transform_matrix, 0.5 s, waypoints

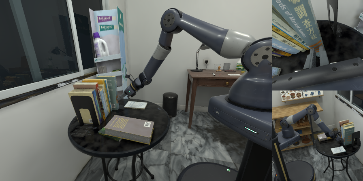R 505 -485 83, 73 -32 -61, -41 -91 -1, 13. Base. Camera 589 306 390, -24 -92 -31, -97 26 -4
matrix: 0.554 -0.408 0.726 0.505 -0.254 -0.913 -0.319 -0.485 0.793 -0.008 -0.609 0.083; gripper: 0.013
base: 0.000 0.000 0.000

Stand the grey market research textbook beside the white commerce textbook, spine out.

matrix: 0.553 -0.407 0.727 0.538 -0.252 -0.913 -0.320 -0.499 0.794 -0.007 -0.608 0.083
